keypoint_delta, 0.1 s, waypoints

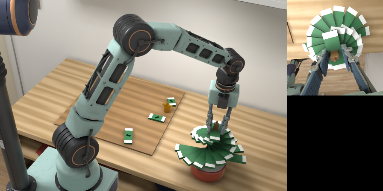R 295 872 950, 0 100 0, 98 0 -22, 33. Base. Camera 1105, 2 61 79, 100 -4 0

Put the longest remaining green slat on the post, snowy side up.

R499500500492500502512499498 B500500500
